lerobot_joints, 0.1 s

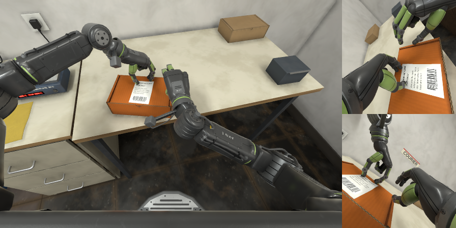R joints 33 19 -61 118 -35 -65 61, 514 11 124, 77 14 -63, 61 16 78, 34, tips 15 21 124, 23 70 125, 6 70 125, -10 41 66, -21 39 59. L joints 80 38 -79 82 95 -58 -24, 560 112 90, 1 0 -100, -45 89 -1, 37, tips 15 -20 125, 24 -73 125, 6 -72 125, -9 -40 66, -21 -39 60. Torso joints 407. Base. Head 0 55. Camera 92 1 515, 57 0 -82, 0 -100 0
{"right_j1.pos": 32.9, "right_j2.pos": 19.3, "right_j3.pos": -60.7, "right_j4.pos": 118.0, "right_j5.pos": -34.7, "right_j6.pos": -64.8, "right_j7.pos": 61.1, "right_grip.pos": 36, "right_thumb_x.pos": 14.9, "right_thumb_y.pos": 20.9, "right_thumb_z.pos": 124.3, "right_index_x.pos": 23.5, "right_index_y.pos": 70.2, "right_index_z.pos": 125.5, "right_middle_x.pos": 6.0, "right_middle_y.pos": 70.4, "right_middle_z.pos": 125.1, "right_ring_x.pos": -9.7, "right_ring_y.pos": 40.5, "right_ring_z.pos": 65.9, "right_little_x.pos": -20.9, "right_little_y.pos": 39.5, "right_little_z.pos": 59.4, "left_j1.pos": 79.5, "left_j2.pos": 38.0, "left_j3.pos": -79.2, "left_j4.pos": 82.4, "left_j5.pos": 95.1, "left_j6.pos": -58.0, "left_j7.pos": -23.7, "left_grip.pos": 39, "left_thumb_x.pos": 15.2, "left_thumb_y.pos": -20.4, "left_thumb_z.pos": 124.7, "left_index_x.pos": 23.9, "left_index_y.pos": -72.8, "left_index_z.pos": 125.2, "left_middle_x.pos": 5.9, "left_middle_y.pos": -72.3, "left_middle_z.pos": 125.3, "left_ring_x.pos": -9.5, "left_ring_y.pos": -40.2, "left_ring_z.pos": 65.9, "left_little_x.pos": -21.3, "left_little_y.pos": -38.8, "left_little_z.pos": 59.6, "t1.pos": 407.2, "forward.pos": 0.0, "left.pos": 0.0, "turn_left.pos": 0.0, "pan.pos": 0.0, "tilt.pos": 55.0}

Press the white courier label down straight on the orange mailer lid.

{"right_j1.pos": 34.2, "right_j2.pos": 15.4, "right_j3.pos": -62.6, "right_j4.pos": 115.1, "right_j5.pos": -35.1, "right_j6.pos": -66.8, "right_j7.pos": 61.2, "right_grip.pos": 28, "right_thumb_x.pos": 14.9, "right_thumb_y.pos": 24.9, "right_thumb_z.pos": 124.3, "right_index_x.pos": 23.5, "right_index_y.pos": 65.2, "right_index_z.pos": 125.5, "right_middle_x.pos": 6.0, "right_middle_y.pos": 65.4, "right_middle_z.pos": 125.1, "right_ring_x.pos": -9.9, "right_ring_y.pos": 40.7, "right_ring_z.pos": 65.0, "right_little_x.pos": -21.1, "right_little_y.pos": 39.4, "right_little_z.pos": 59.2, "left_j1.pos": 78.6, "left_j2.pos": 37.9, "left_j3.pos": -79.5, "left_j4.pos": 81.9, "left_j5.pos": 95.1, "left_j6.pos": -57.5, "left_j7.pos": -24.4, "left_grip.pos": 22, "left_thumb_x.pos": 15.1, "left_thumb_y.pos": -26.9, "left_thumb_z.pos": 123.9, "left_index_x.pos": 23.4, "left_index_y.pos": -69.3, "left_index_z.pos": 124.9, "left_middle_x.pos": 6.4, "left_middle_y.pos": -73.8, "left_middle_z.pos": 126.4, "left_ring_x.pos": -9.5, "left_ring_y.pos": -40.3, "left_ring_z.pos": 65.2, "left_little_x.pos": -21.1, "left_little_y.pos": -38.8, "left_little_z.pos": 59.7, "t1.pos": 406.4, "forward.pos": 0.2, "left.pos": -0.1, "turn_left.pos": 0.0, "pan.pos": -0.1, "tilt.pos": 54.9}
